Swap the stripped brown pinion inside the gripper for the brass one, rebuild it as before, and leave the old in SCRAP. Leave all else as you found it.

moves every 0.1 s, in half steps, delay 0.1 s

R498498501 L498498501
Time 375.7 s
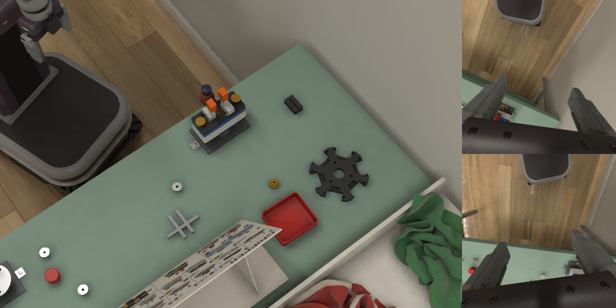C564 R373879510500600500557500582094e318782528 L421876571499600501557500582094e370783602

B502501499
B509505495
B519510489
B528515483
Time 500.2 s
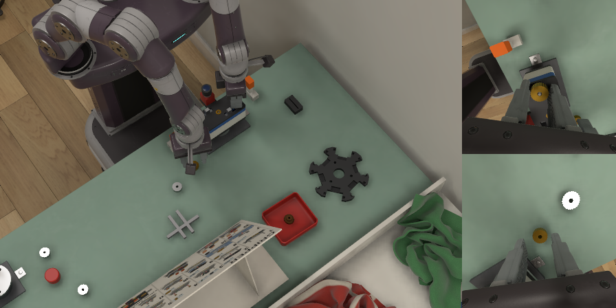C564 R453946462500600500403500478038e429825479 L480931500500600501532501405029e469811529

L499498501500376500500
L499498501500376500500
L499498501499376501500
L499498501500374503500
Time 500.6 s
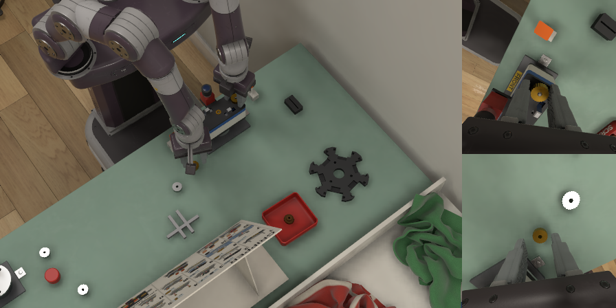C564 R453946462500600500403500478038e429825479 L480931500500600500594500466029e469811529

L499500501500376503500
L499500501499376501500
L499498501500376500500
L499498501500376500500
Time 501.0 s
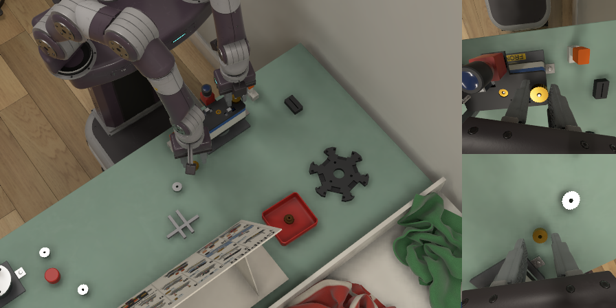C564 R453946462500600500403500478038e429825479 L480931500500600500585500553029e469811529

L500498500499376501500
L499498501499376501500
L499498501499376501500
L499500501499376501500
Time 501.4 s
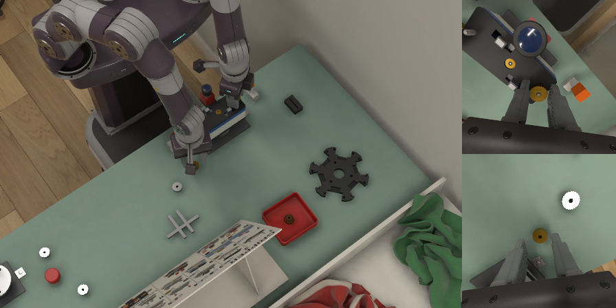C564 R453946462500600500403500478038e429825479 L480931500500600500512500599029e469810529

L499498501499376501500
L499498501499376501500
L499498501499376501500
L499500501501376501500
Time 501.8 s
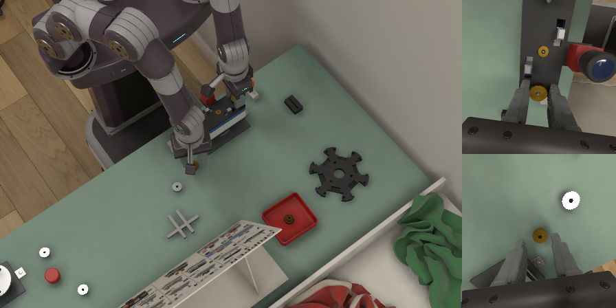C564 R453946462500600500403500478038e429825479 L480931500500600499430501571029e469810529

L499498501501376501500
L500498500500384500500
L499498501499426499500
L499498501499472499500
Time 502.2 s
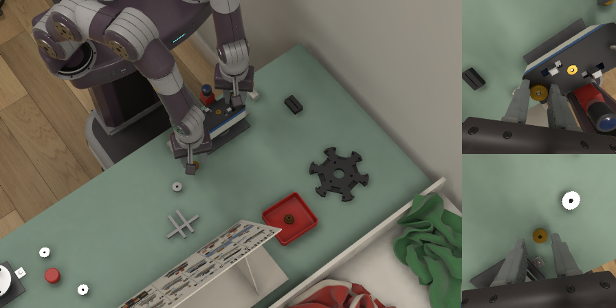C564 R453946462500600500403500478038e429825479 L480931500500600500400500495029e469810529

hold
L499500501500500500500
L499500501500508500471
L499498501500544500500
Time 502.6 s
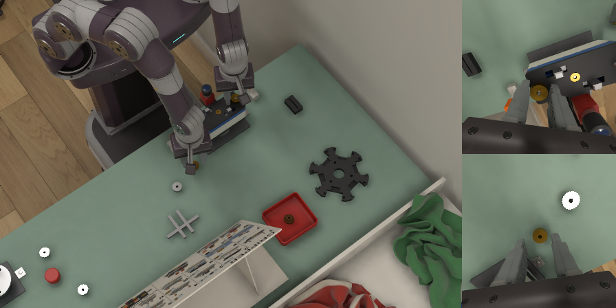C564 R453946462500600500403500478038e429825479 L480931500501600500401501490029e469810529

L499498501500584500500
L497498500500606500500
L497498500501612499500
L497498500501612499500
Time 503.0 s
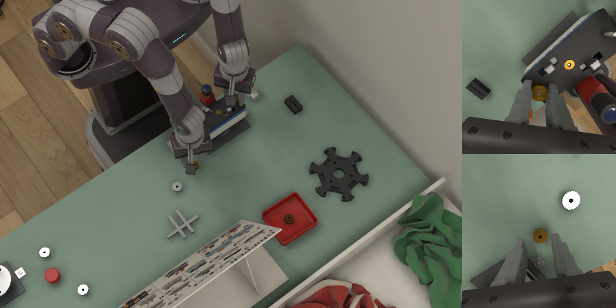C564 R453946462500600500403500478038e429825479 L480931500500600499412500548024e469810529

L497498500499610499500
L496498501499612499500
L496498501499612499500
L496498501499610499500
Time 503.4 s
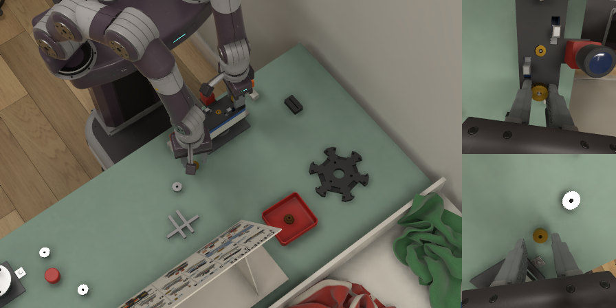C564 R453946462500600500403500478038e429825479 L480931500500600500474500597024e470810529

L496498501499610499500
L496498501500610500500
L496498504500610500500
L496498504501610499500
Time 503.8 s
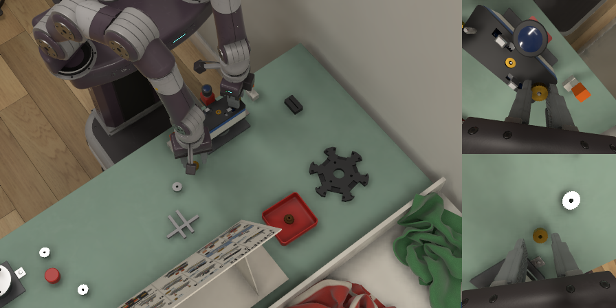C564 R453946462500600500403500478038e428825479 L480931499499600500551501586024e470811529

L496498504501608499500
L496498504501598499500
L496498504501582499500
L496498504501558499500
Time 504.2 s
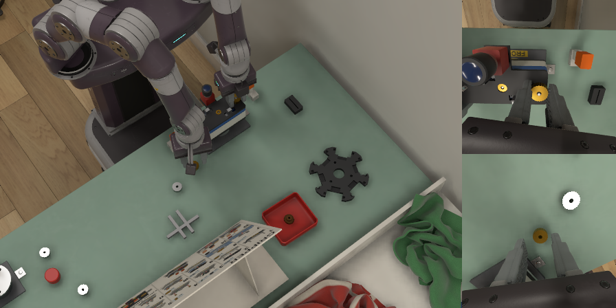C564 R453946462500600500403500478038e428825479 L480931499499600500595501530024e470811528

L497498506501538499500
L499498501500496500500
hold
hold
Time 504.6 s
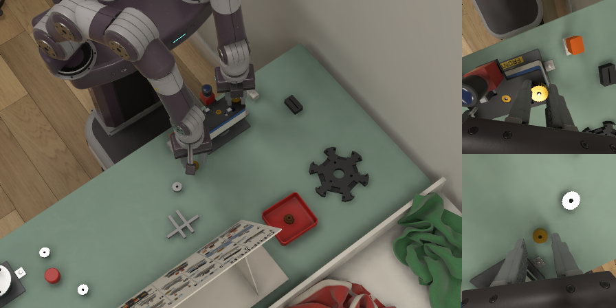C564 R453946462500600500403500478038e428825479 L480931499499600500599501516024e470811528

hold
hold
R497508500 L499498501500498500510
R497518500 L499496501500498500506
R497530500 L499486501
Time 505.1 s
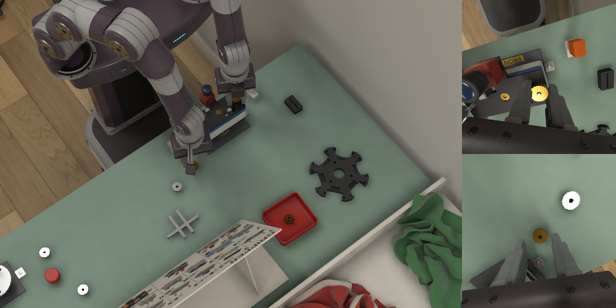C564 R453948462500600500403500478038e429826478 L480931499499600500599501517033e470811528

R497536500 L499476501500498500516
R499528501 L501466504499492501500
R499516501500500500462 L505460512498482504500
L515468522497468508500
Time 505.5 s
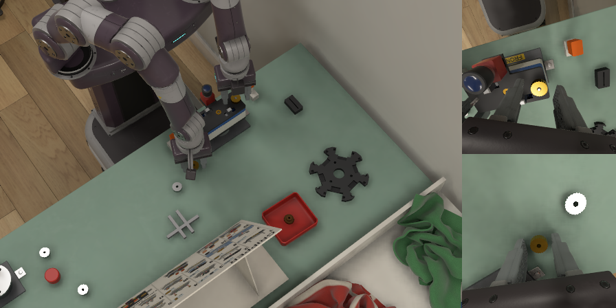C564 R452954462500600501403500478038e432831477 L480926500499600499598501521046e469807534

L525482531494454511500
R499490501 L530498535494442517500
R499478501 L530504535495434518500
R496458501499494499500 L527510535498430521500
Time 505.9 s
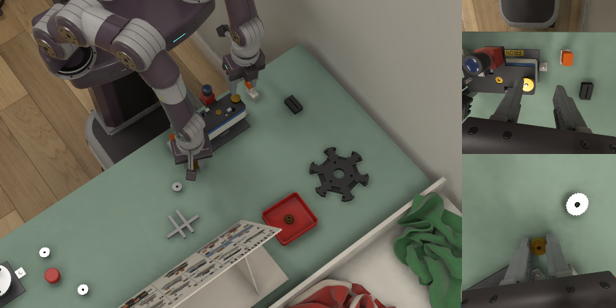C564 R452953462500600501403500478024e431830477 L485923506490599493584512553046e474805540

R491440502499488499500 L524512535499428523500
R481424509500474500500 L523514531500430524500
R478418517501460501500 L521514529502432526500
R486418532501450501500 L520516528504432526500
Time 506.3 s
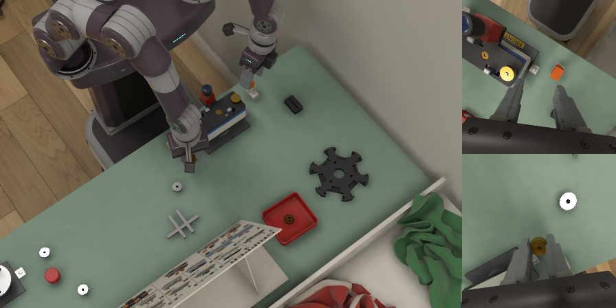C564 R450941463501600500406501465024e423818482 L491926512478596485543523587046e482808543

R499424544501446501500 L517520528507432529500
R516436556501446501500 L517524528509434530500
R530450562501448501500 L519526526510434532500
R534468561500458500500 L517530525513436532500
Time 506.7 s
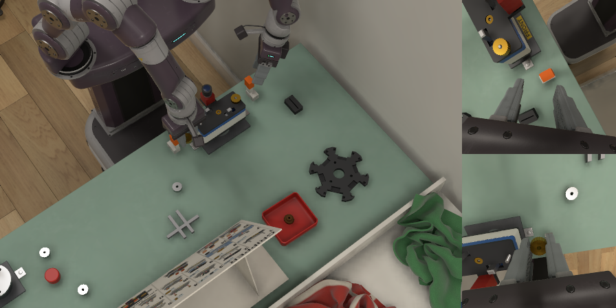C564 R452926473500600500426500433024e419809492 L495930517467592477492522597046e493814545

R533486551501470499500 L513536523513440532500
R523502534503482500500 L506540516513448529500
R512512519503490500500 L498542510512458525500
R504508507 L491534502509472516500
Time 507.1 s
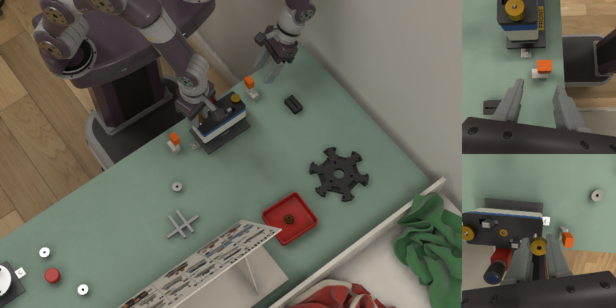C564 R458924481500600500440500420024e421809496 L497938521458586470450506586046e505823546

R500502503 L490522498505482509500
L493510498503492503500
hold
hold
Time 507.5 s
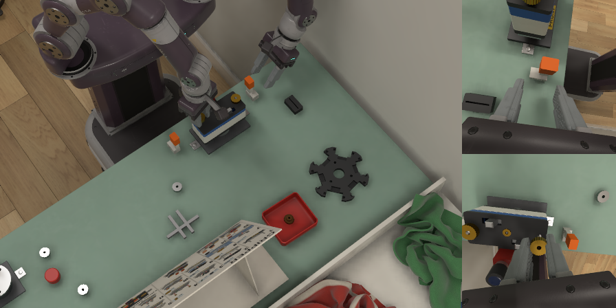C564 R458925482500600500441500419024e421810496 L496943521456584468440499580046e507826546

L497498500
hold
R499502499
R499506499
R499508499
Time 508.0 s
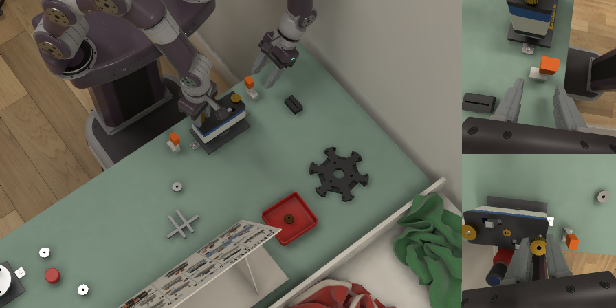C564 R458926482500600500441500419024e422810496 L496943521456584468441499580046e507826546

R499506499
hold
R499500501
R497502503
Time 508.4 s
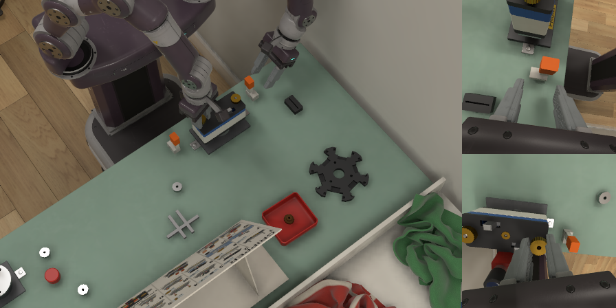C564 R459927481500600500441500419024e423811496 L496943521456584468441499580046e507826546

hold
R494502503
hold
R493504501
R496508501
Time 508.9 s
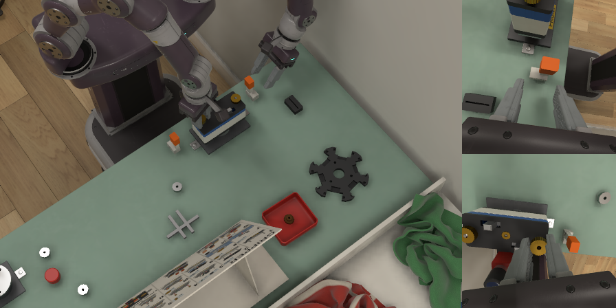C564 R459927482500600500441500419024e423811496 L496943521456584468441499581046e507826546

R496512501
R497498500500500500500
hold
hold
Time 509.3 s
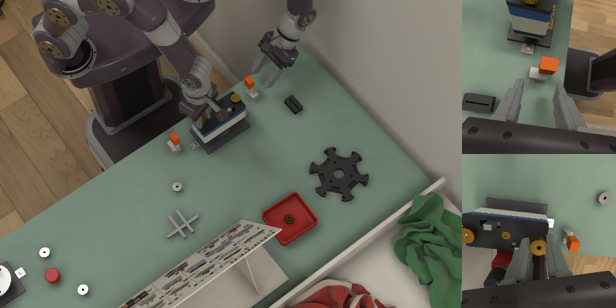C564 R459927482500600500441500419024e422811496 L496943521456584468441499580046e507826546

hold
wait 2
R496498501
R496496501
R493494501
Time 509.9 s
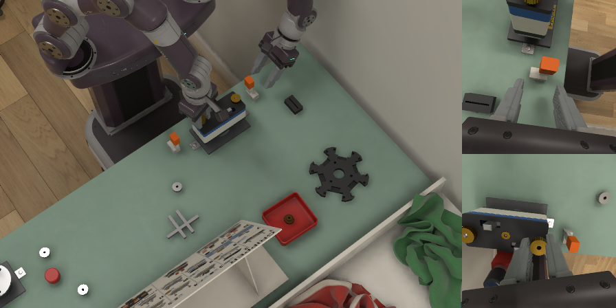C564 R458927482500600500441500419024e422810496 L496943521456584468441499580046e507826546

R494498500
R499502499
R500502500
R500500503
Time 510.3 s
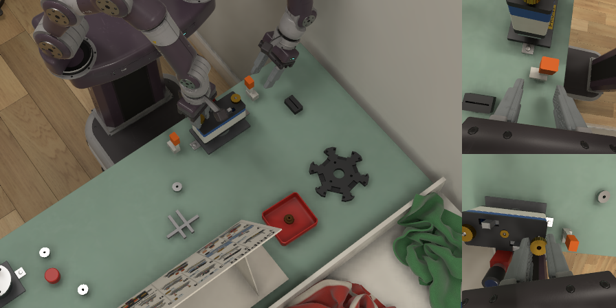C564 R458927481500600500441500419024e422811496 L496943521456584468441499580046e507826546

hold
R496500504
R494500503
R494500500
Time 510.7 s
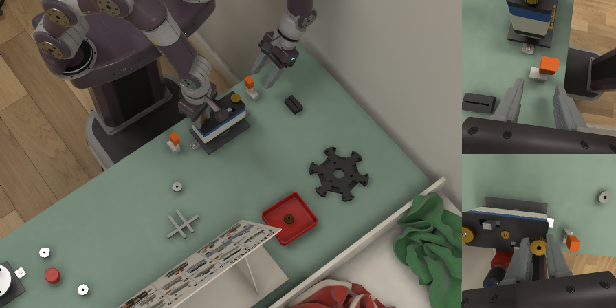C564 R458927482500600500441500419024e422810496 L496943521456584468441499580046e507826546

R494502500
R497506500
R497508500
R499508501
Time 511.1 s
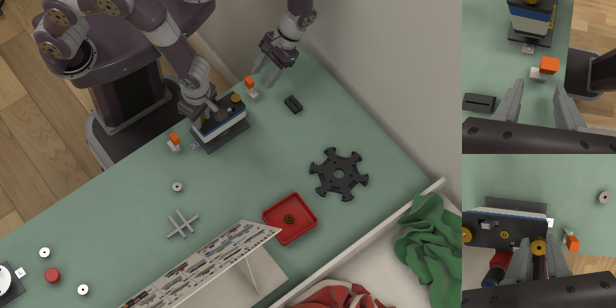C564 R458928482500600500441500419024e423811495 L496943521456584468441499580046e507826546

R499508501
R497508500500508500500
R497504500500548500500
R496500501499594501500
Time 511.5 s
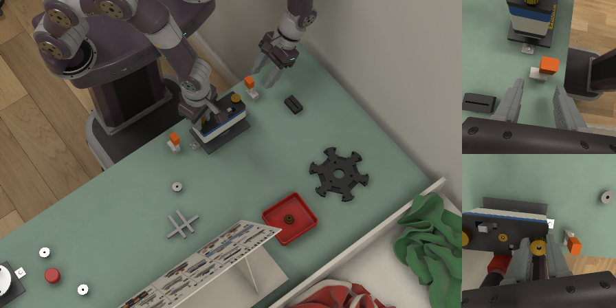C564 R458930482500600500437500423024e424812495 L496943521456584468441499580046e507826546

R496500501499618501500
R496500501499622501500
R496500501499624501500
R496500501499626501500
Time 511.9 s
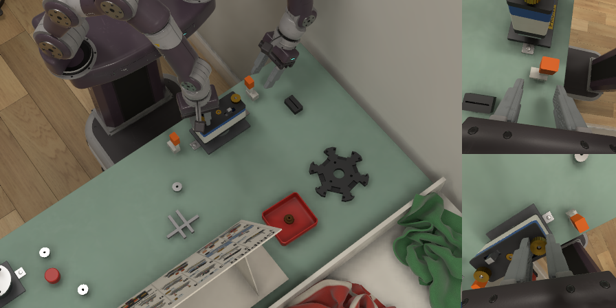C564 R458930482500600500400500495024e424812495 L496943521456584468441499580046e507826546

R496500501499624501500
R496500501499624501500
R496500501500624500500
R496500501500624500500
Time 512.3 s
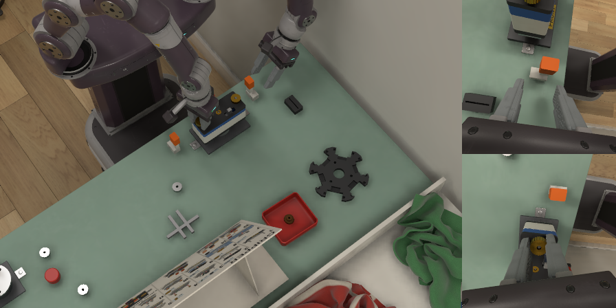C564 R458930482500600500434500575024e424812495 L496943521456584468441499580046e507826546

R496500501501624501500
R496500501500624500500
R496500501500624500500
R497500503500624500500
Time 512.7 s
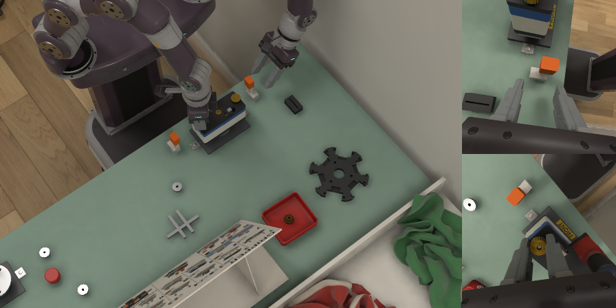C564 R458930482500600500517500599024e424812495 L496943521456584468441499580046e507826546

R497500503500624500500
R497500503500624500500
R497500503500624500500
R496500501500624500500
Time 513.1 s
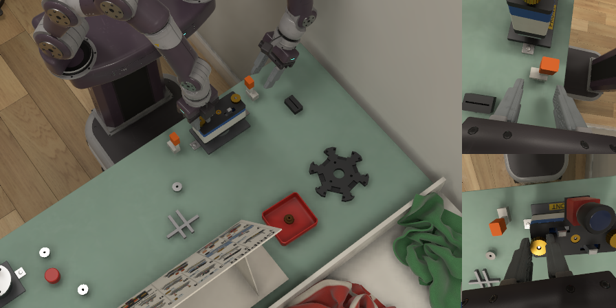C564 R458930482500600500588500548024e424812495 L496943521456584468441499580046e507826546

R496500501500624500500
R497500500500624500500
R497500500500624500500
R497500500500624500500
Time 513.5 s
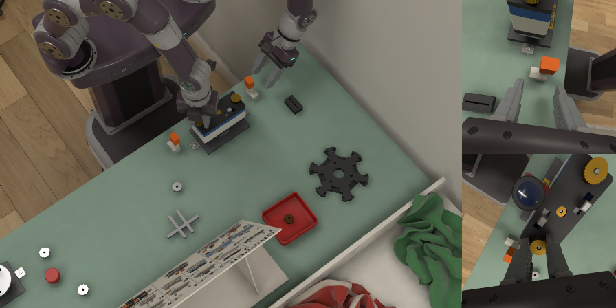C564 R458930482501600500592500462024e424812495 L496943521456584468441499580046e507826546

R497500500500624500500
R497500500500624500500
R497500500500624500500
R497500500500606500510
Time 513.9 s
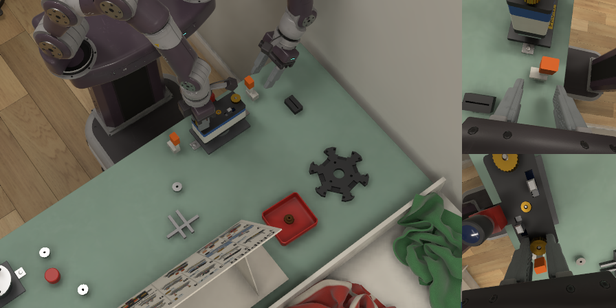C564 R458930482501600500528500404024e424813495 L496943521456584468441499580046e507826546

R496500501500524500506
R497500500500434500500
R499498501500386500500
R499498501500376500500
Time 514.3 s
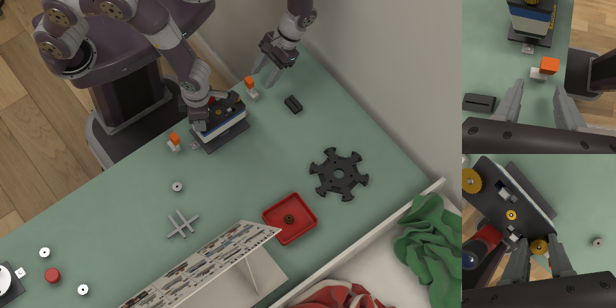C564 R458930482500600500529500404030e424813495 L496943521456584468441499580046e507826546

R499498501500376500500
R497498500500376500500
R497498500501376501500
R497500500503376500500
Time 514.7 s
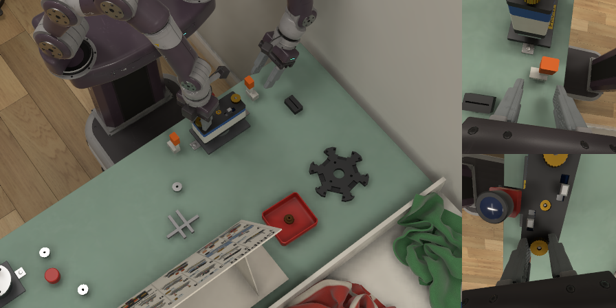C564 R458930482500600500593500463030e424813495 L496943521456584468441499580046e507826546

R499500501501376499500
R497498500500376500500
R496498501500376500500
R497498500500376500500
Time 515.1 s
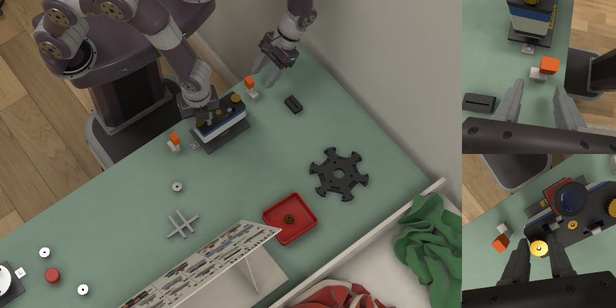C564 R458930482500600500587500550030e424813495 L496943521456584468441499580046e507826546

R497498500500376500500
R497498500500374500500
R499500501501376501500
R499500501501376501500
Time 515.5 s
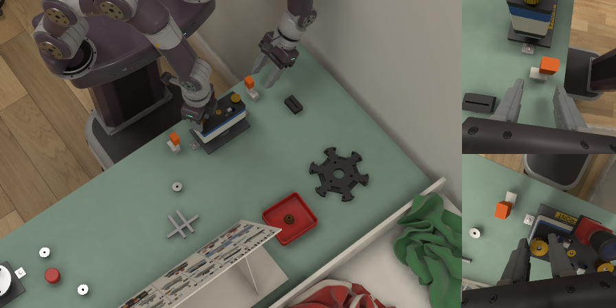C564 R458930482500600500515500599030e424813495 L496943521456584468441499580046e507826546

R497498500501376499500
R497498500501376499500
R497498500500376500500
R497498500500376500500
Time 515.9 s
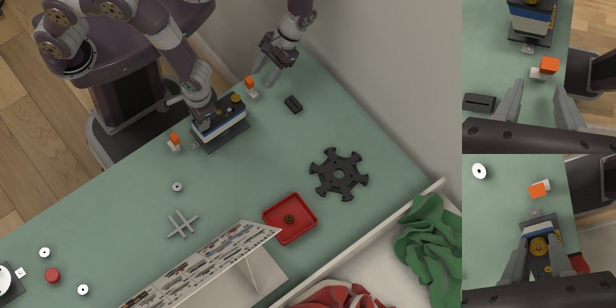C564 R458930482499600500432499573030e424813495 L496943521456584468441499580046e507826546

R499498501501376499500
R499500501501376499500
R497500500501376499500
R497498500500374500500
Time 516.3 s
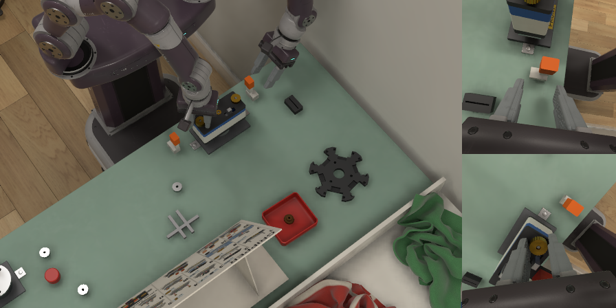C564 R458930482499600500400499493030e424813495 L496943521456584468441499580046e507826546

R497498500499376499500
R499498501500384497500
R497498500501426499500
R497498500500470500500
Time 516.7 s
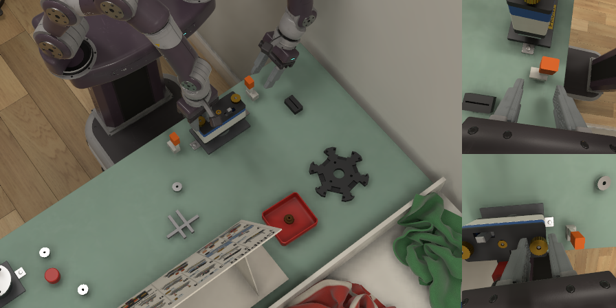C564 R458930482500600500439500421030e424813496 L496943521456584468441499580046e507826546

hold
hold
R497498500500552500490e507496496 Le499500501
R497498500500602500500
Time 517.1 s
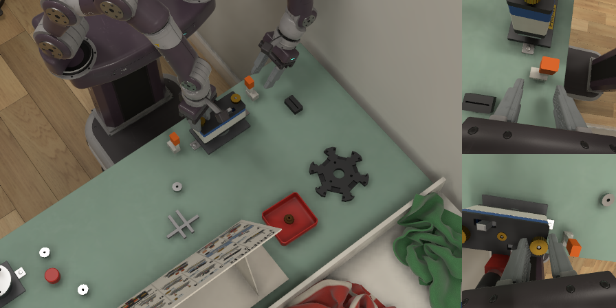C564 R458930482500600499441500419027e424813495 L496943521456584468441499580046e507826546

R497500500500622500500
R497500500500624500500
R497500500500624500494
R497500500499624501500
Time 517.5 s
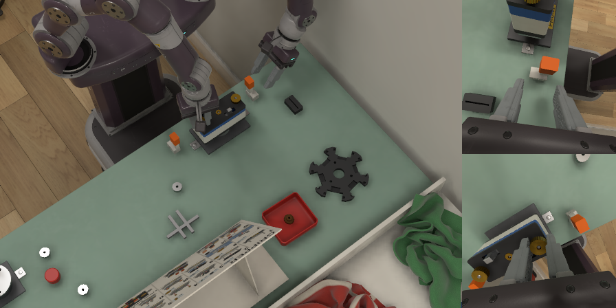C564 R458930482500600500400500493025e424813495 L496943521456584468441499580046e507826546

R497500500499624501500
R496500498499626501500
R496500498500626500500
R494500500500624500500
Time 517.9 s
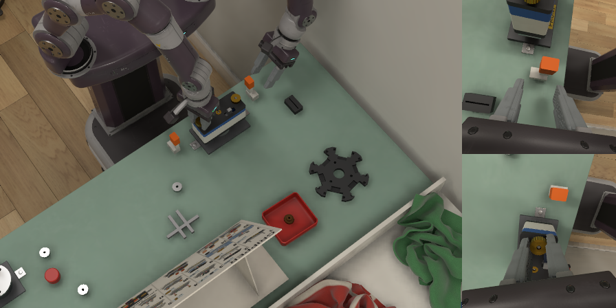C564 R458930482500600500433500574024e424813495 L496943521456584468441499580046e507826546

R494500500499624501500
R496500501499624501500
R496500501499624501500
R496500501500624500500
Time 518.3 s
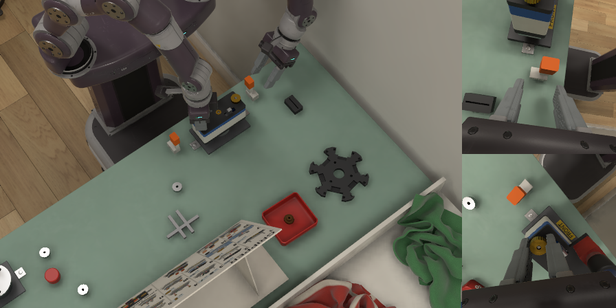C564 R458930482500600500515500599024e424813495 L496943521456584468441499580046e507826546

R496500501500626500500
R494500503500626500500
R494500503500624500500
R494500503500624500500
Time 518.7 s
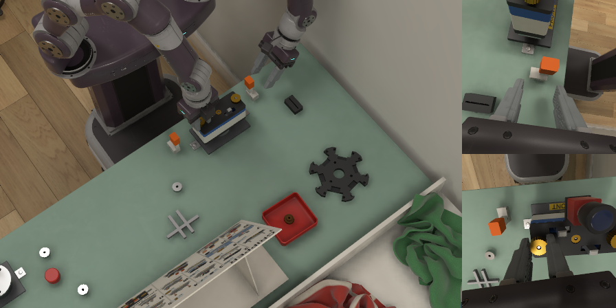C564 R458930482500600500587500549024e424813495 L496943521456584468441499580046e507826546

R497500503500624500500
R497498503500624500500
R497498503500624500500
R497498503500624500500
